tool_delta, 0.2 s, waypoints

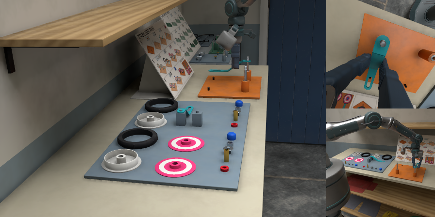R 294 455 1761, -1 100 0, -23 -1 -97, 25. Base. Camera 536, -2 34 94, 100 5 0

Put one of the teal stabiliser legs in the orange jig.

R500500536500500501475 B500501500
